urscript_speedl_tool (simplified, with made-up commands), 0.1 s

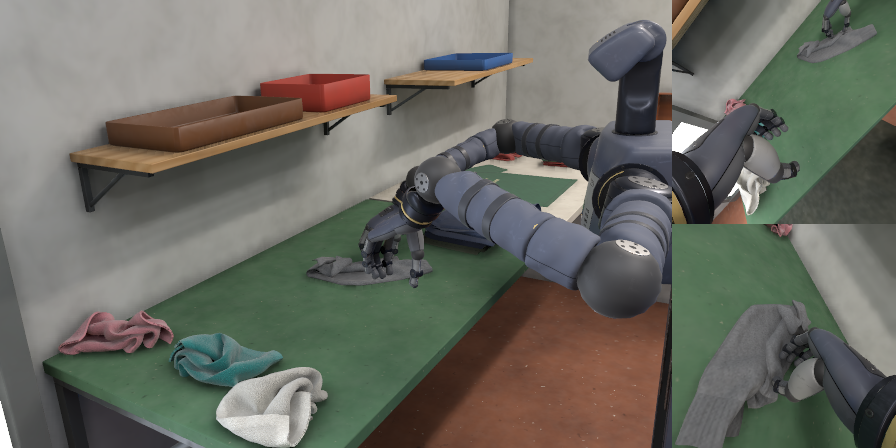R 87 618 1545, -2 100 0, -99 -2 -13, 32, tips 15 27 123, 21 73 125, 4 75 125, -13 76 122, -27 77 109. L 89 454 1046, 0 100 0, 64 0 -77, 52, tips 15 -13 124, 21 -80 125, 4 -80 125, -13 -81 122, -27 -83 109. Base. Camera 647, -2 32 95, 100 5 0

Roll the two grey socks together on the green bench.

right: speedl(in_tool([-0.001, 0.000, 0.009, 0.00, 0.00, 0.00]), a=5)
right: rq_move(138)
right: set_thumb([0.000, 0.000, 0.000])
right: set_index([0.000, 0.000, 0.000])
right: set_middle([0.000, 0.000, 0.000])
right: set_ring([0.000, 0.000, 0.000])
right: set_little([0.000, 0.000, 0.000])
left: speedl(in_tool([0.000, 0.000, 0.000, 0.00, 0.00, 0.00]), a=5)
left: rq_move(117)
left: set_thumb([0.000, 0.000, 0.000])
left: set_index([0.000, 0.000, 0.000])
left: set_middle([0.000, 0.000, 0.000])
left: set_ring([0.000, 0.000, 0.000])
left: set_little([0.000, 0.000, 0.000])
set_base([0.000, 0.000, 0.00])
